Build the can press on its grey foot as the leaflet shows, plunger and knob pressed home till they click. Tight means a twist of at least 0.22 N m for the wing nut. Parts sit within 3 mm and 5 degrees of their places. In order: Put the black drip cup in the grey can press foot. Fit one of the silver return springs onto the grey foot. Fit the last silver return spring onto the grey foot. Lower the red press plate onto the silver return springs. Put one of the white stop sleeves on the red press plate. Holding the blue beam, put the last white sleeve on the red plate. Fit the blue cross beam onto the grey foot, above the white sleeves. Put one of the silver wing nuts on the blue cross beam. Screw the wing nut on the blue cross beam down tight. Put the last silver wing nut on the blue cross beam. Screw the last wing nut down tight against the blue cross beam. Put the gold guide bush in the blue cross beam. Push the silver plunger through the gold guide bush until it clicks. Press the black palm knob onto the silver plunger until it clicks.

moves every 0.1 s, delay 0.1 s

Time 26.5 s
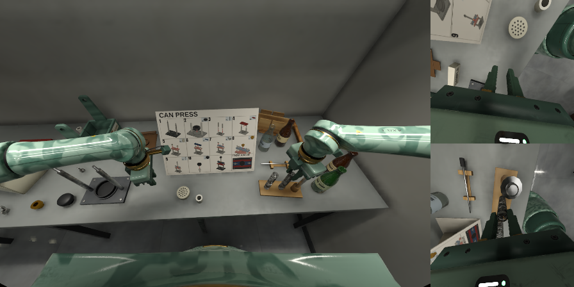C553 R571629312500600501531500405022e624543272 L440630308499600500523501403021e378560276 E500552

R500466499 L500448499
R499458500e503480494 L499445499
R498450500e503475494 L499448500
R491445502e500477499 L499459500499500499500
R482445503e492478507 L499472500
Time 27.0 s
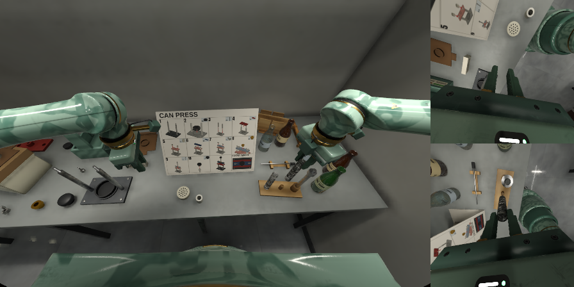C553 R570606312500600501531501405022e626533269 L440603308500600501523501403021e376546276 E500552

R467452506500498499500 L499485500
R455463508500496499500
R447473510499495500500
R443479511500495501500
R442482511500496501500
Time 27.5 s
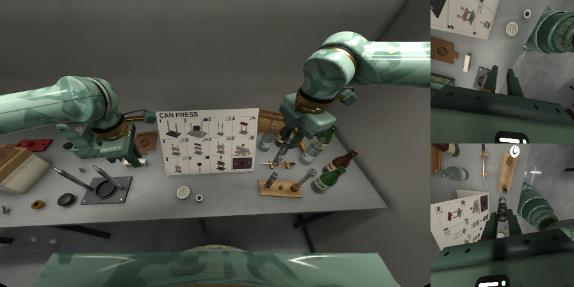C553 R551586315501600500535500406022e615522281 L440598308501600500523500403021e375543276 E500552

R441483510500496500500
R441483510501496500500
R441483511501496501500 L500500500
R441483511501496501500
R442484511501495501500
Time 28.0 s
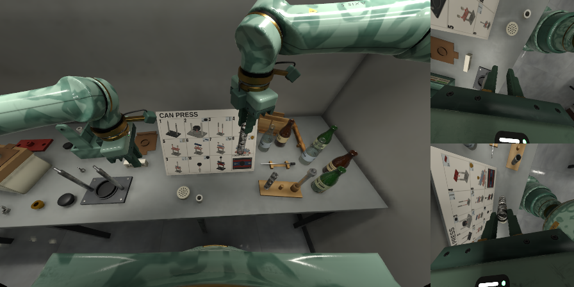C553 R516575321501600500543499410022e588516298 L440598308501600500523500403021e375543276 E500552

R445484510501496501500
R450486509500497501500
R462489508500497501500
R475493506
R488496503501499501500
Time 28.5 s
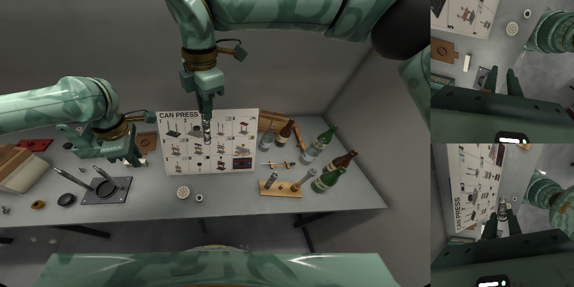C553 R490568326501600499549499413022e560512302 L440598308501600500523500403021e376543276 E500552

hold
hold
hold
R500500500
B500503500
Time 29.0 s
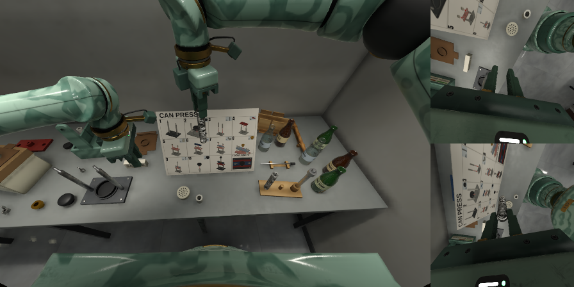C553 R488568326500600500550500413022e557511302 L440598308501600500523500403021e375543276 E500552

B499508500
B497514500
B496520501
B496526502
B496530501
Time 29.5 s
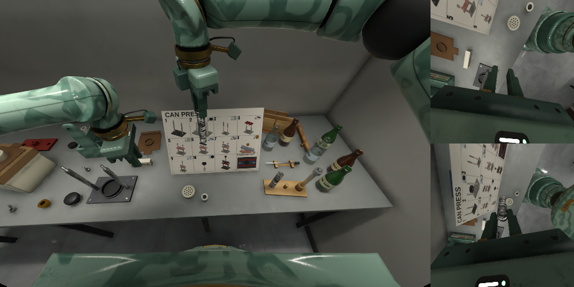C553 R488568326500600500550500413022e558512302 L440598308500600500523500403021e376543277 E500552

B495534501
B494539502
B493542502
B492544502
B492546502
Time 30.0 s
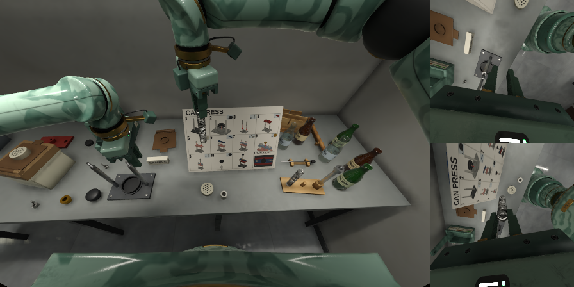C553 R488568326500600500550500413022e560512302 L440598308501600500523500403021e378543277 E500552

B493548502
B493548502
B492548502
B492547502
B493545502
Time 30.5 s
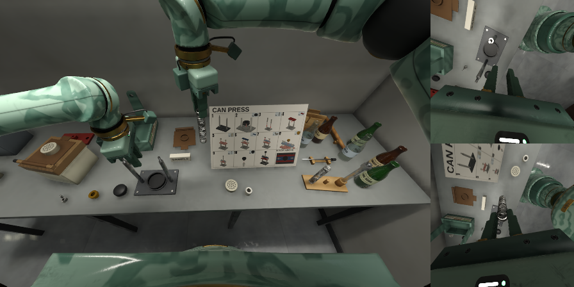C553 R488568326500600500550500413022e557512302 L440598308501600500523500403021e375543276 E500552

B493542502
B494539501
B495535501
B495531501
B495526501
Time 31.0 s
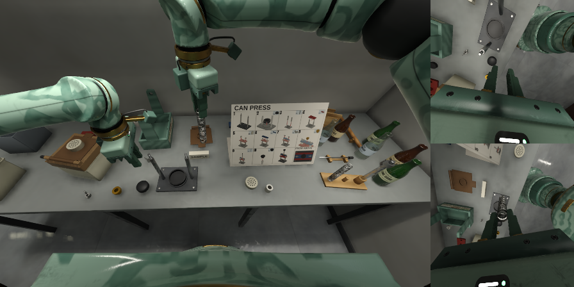C553 R488568326500600500550500413022e559512302 L440598308501600500523500403021e377543277 E500552

B497521501
B498516501
B498510501
hold
B500500506
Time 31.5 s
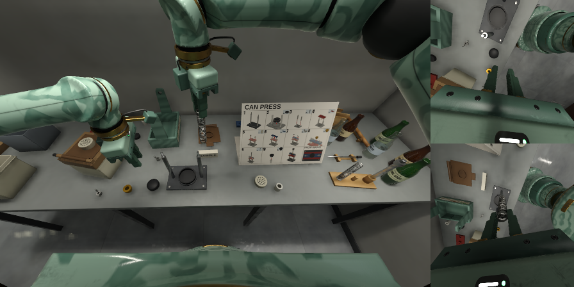C553 R488568326500600500550500413022e558512302 L440598308501600500523500403021e376543276 E500552

B500500513
B500500513
hold
hold
hold
